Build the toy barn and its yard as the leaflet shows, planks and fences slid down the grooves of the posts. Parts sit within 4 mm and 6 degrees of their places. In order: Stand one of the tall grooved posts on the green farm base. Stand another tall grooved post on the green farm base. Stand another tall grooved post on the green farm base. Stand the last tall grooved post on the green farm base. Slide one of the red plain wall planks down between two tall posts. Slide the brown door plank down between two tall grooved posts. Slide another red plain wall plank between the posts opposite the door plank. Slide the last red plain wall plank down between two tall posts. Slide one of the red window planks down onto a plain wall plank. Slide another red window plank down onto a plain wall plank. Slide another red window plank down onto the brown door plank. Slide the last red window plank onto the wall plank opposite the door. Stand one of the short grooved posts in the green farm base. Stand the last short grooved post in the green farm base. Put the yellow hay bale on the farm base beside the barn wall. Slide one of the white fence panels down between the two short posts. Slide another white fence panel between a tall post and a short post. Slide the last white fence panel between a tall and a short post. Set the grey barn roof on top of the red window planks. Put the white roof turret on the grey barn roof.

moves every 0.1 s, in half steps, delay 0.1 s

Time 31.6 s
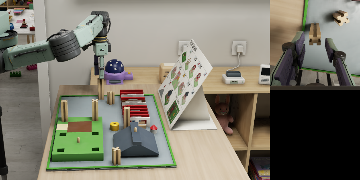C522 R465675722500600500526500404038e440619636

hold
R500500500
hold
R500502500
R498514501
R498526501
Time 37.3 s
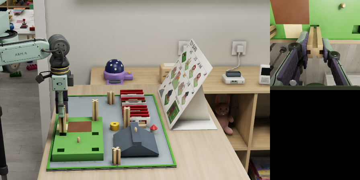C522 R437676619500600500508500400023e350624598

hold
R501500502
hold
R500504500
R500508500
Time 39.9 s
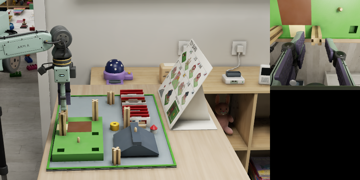C522 R441666621500600500508500400038e355619598

R598500540500502500500e608482503
R601504540500502500500e610486509
R604504541500504500500e609490516
R604504541e605494521
R604504541499502498500e604498527
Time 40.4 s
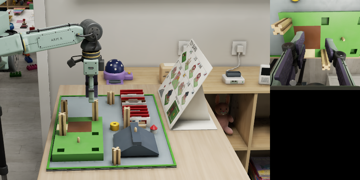C522 R466664631499600500506500400038e383614600

R600504539499502498500e598500533
R597514538e592508534
R588534534499502498500e581518532
R563548524e558524520
R530550510e527526505
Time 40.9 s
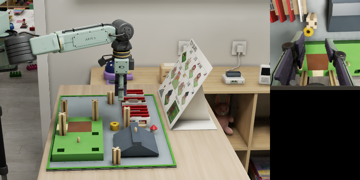C522 R493667641499600500504500400038e409616609

R508538502e504518495
hold
hold
hold
R499514498
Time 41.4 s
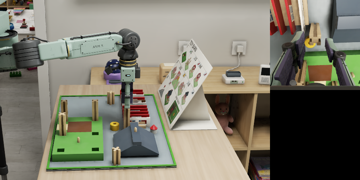C522 R496675643500600500504500400038e413619609

R499530498
R499540498
R499542498
R500538500
R500530500e498510497
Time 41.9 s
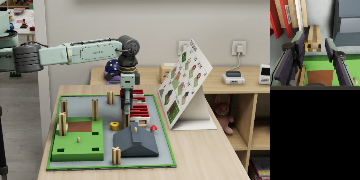C522 R496682642500600500504500400038e413623608

R500514500
hold
R500500500
hold
R500500500500500500462
hold
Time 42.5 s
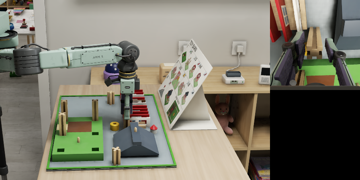C522 R496686642500600500504500400038e413625608

hold
hold
hold
hold
R500496500
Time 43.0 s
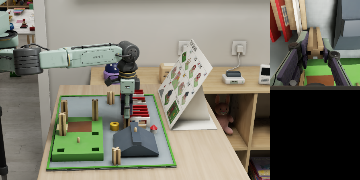C522 R496686642500600500504500400023e413625608

R500478500
R497454499
R483436487e480470498
R465432475e459464491
R439450456500498500500e433474476
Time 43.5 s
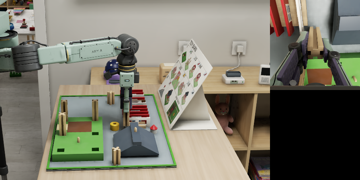C522 R495678642500600500504500400023e411621608

R419474442501496502500e412488466
R411486433501496502500e402496465
R412490435501496502500e404500471
R426508447501496502500e420508477
R446526463
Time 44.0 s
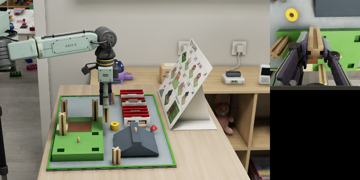C522 R475670627500600500507500400023e388617600

R471538480
R491538494
R499524498
R503508501
hold
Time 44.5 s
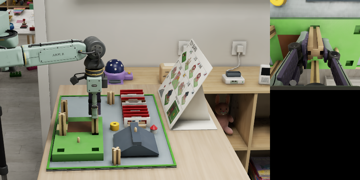C522 R467677622500600500508500400023e380621597

R500500500
hold
R500504500497500499500
R501510502496500500500
R501514502
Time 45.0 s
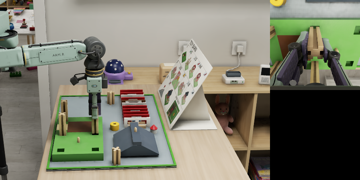C522 R467678622500600500508500400023e380622597

R500518500
R500522500
R500522500e499506498
R500514500
hold
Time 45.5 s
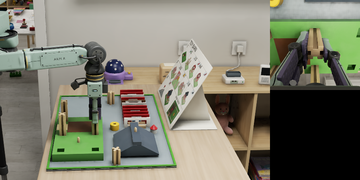C522 R467683622499600498508498400023e381623597

hold
R502504499500500500515
hold
hold
hold
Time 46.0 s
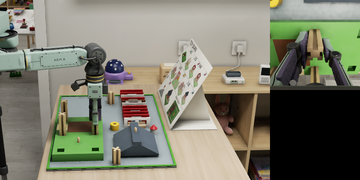C522 R468683622500600498508498400030e381623597

hold
hold
R500486500
R500464500
R500446500
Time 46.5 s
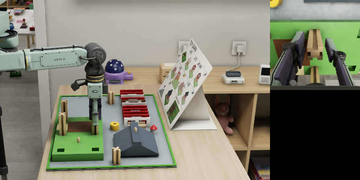C522 R468682622500600498508498400038e381623597

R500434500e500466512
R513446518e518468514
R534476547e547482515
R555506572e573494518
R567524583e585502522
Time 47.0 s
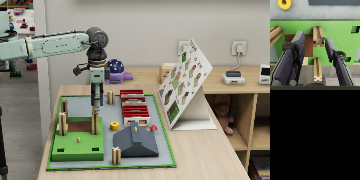C522 R471670626500600498508498400038e385617600

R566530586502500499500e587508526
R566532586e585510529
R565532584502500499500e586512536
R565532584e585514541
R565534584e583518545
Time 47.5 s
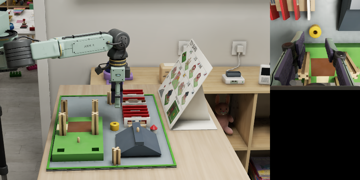C522 R488677649499600499508499400038e409618607

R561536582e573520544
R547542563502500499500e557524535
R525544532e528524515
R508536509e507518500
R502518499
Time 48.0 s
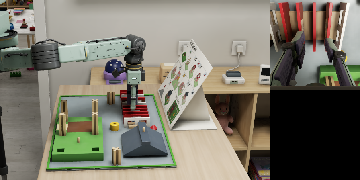C522 R502687666499600500508500400038e427624618

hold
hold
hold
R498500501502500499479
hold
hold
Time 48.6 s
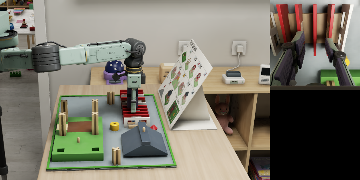C522 R502690666500600500508500400038e426625617

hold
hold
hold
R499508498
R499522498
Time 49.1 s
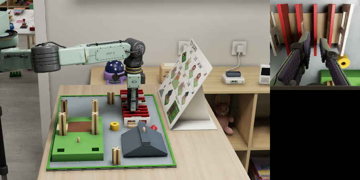C522 R502690667500600500508500400017e426625617

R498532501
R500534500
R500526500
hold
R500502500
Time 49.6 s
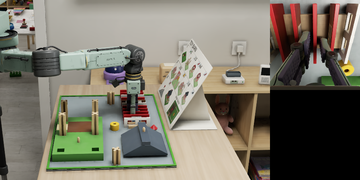C522 R502697666500600500508500400017e427629616

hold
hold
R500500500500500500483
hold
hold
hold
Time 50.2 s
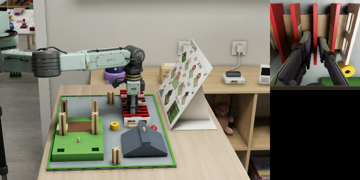C522 R502697666500600500508500400010e427629616

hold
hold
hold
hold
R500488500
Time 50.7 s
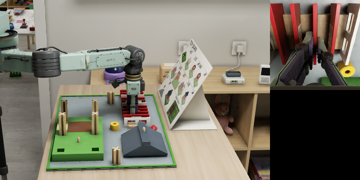C522 R502697666500600500508500400005e427629616

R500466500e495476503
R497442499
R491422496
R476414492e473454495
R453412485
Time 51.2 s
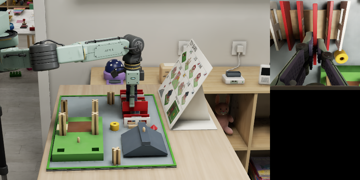C522 R500683666500600500508500400005e425623616

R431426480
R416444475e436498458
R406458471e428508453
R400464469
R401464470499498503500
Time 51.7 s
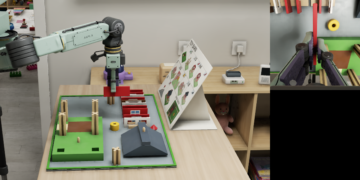C522 R480667660501600500508500400005e409617608

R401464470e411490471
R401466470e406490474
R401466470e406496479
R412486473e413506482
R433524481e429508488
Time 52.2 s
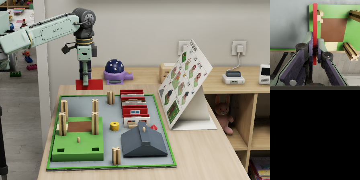C522 R453658652501600500509500400005e384615600

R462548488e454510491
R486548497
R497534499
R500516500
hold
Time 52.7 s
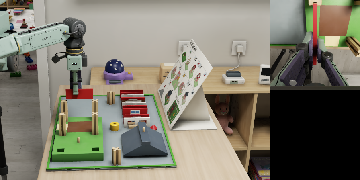C522 R446667650500600500509500400005e374618598

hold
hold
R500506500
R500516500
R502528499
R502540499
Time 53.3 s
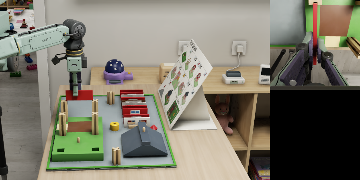C522 R446669650500600500509500400005e374619597

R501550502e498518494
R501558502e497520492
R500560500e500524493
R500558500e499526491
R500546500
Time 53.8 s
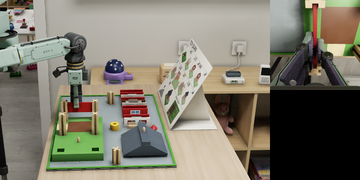C522 R447683650500600500509500400005e374625596

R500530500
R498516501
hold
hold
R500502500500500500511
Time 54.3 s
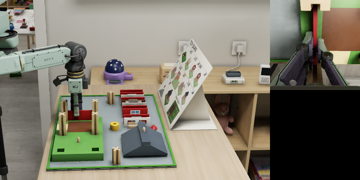C522 R447690650500600500509500400005e375628595

hold
hold
hold
hold
hold
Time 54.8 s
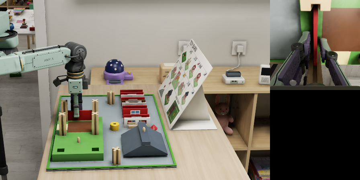C522 R447690650500600500509500400017e375628595

R500488500
R500466500
R501442502
R505424504e501462509
R522422519e526454515
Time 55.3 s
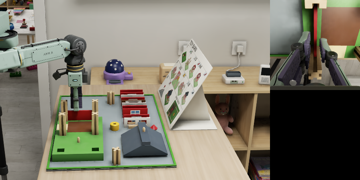C522 R447681650500600500509500400017e375626596

R547436541500500500500e563456522
R569464561e593466527
R579498569e607480532
R584520573e611490537
R585528574e610498544
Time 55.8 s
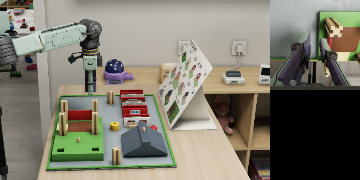C522 R462671663500600500509500400017e392616602

R585530574e604504548
R582528571e596508551
R584528573e596514558
R583528575e589516562
R584532573e581518565
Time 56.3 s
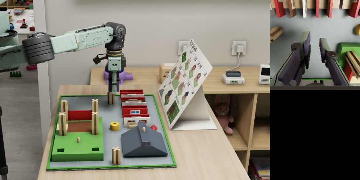C522 R484678683499600500509500400017e420617615

R579534569
R562540553
R531546527
R511538507
R502520499
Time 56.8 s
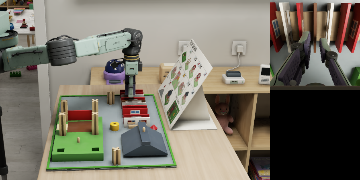C522 R499688696499600500509500400017e438623630

hold
hold
R500500500
R500510500
R500524500
R500534500e504514500
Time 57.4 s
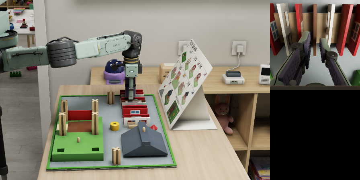C522 R499690696500600500509500400017e438625630

R499536503e503508501
R499526503e502508499
R500512500
hold
hold
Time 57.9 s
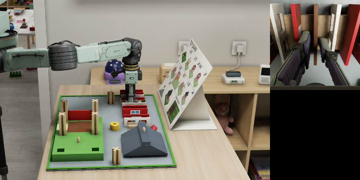C522 R499697696500600500509500400017e439627630

hold
R500500500500500500483
hold
hold
hold
hold
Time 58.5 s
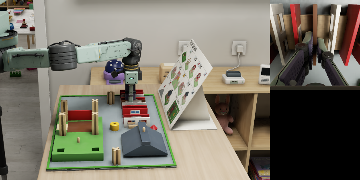C522 R499697696500600500509500400006e439627630

hold
hold
hold
R500488500
R500466500
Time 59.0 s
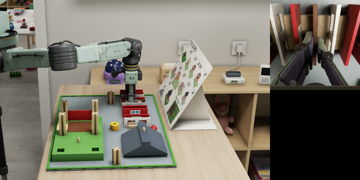C522 R499697696500600500509500400005e439627630

R495440496500502500500
R492418491500506500500e482456497
R478418481500516500500
R460434463500528500500e462478465
R449458452501536502500e455500451
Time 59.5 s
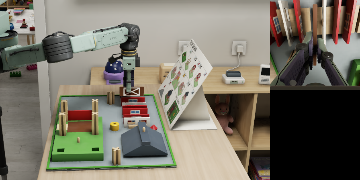C522 R496679693501600500500500400005e435619628

R446472449501538502500
R445478447499540503500
R446480449499540503500
R444482448501540502500e437490457
R444480448500540500500e441510455
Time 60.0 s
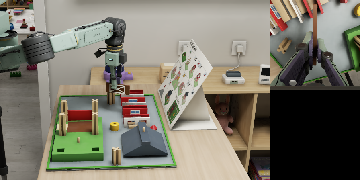C522 R481672680501600500465500406005e420616616

R445480447499540503500e441510459
R446480449499538503500
R446480449501538502500
R444480448500540500500
R446480449498538501500
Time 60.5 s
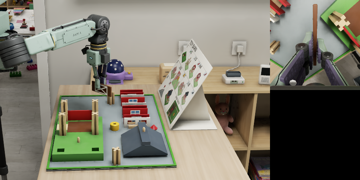C522 R466667666501600501434501425005e402616605

R446478449498538501500e421482484
R446478449501540502500e419482487
R444478448501540502500e415486489
R444480448501538502500e418492493
R446480449498538501500e418492497
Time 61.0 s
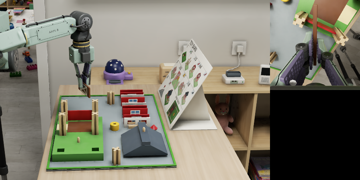C522 R451661652501600500411501454005e380612601

R446480449498538501500e419490503
R445480450501540502500
R452498454501536502500
R464532466500526500500
R479554478498516501500
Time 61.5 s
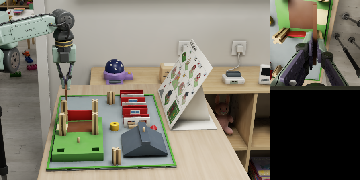C522 R438658639501600500401501487005e358612601

R492550491
R499534498
R500516500
hold
hold
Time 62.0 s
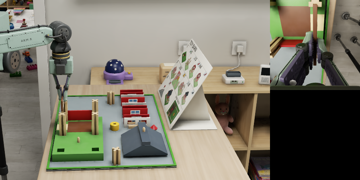C522 R436668637500600500400500491005e354616600

hold
R501506502
R501516502e500500500
R501528502e499504498
R500538500
R500550500
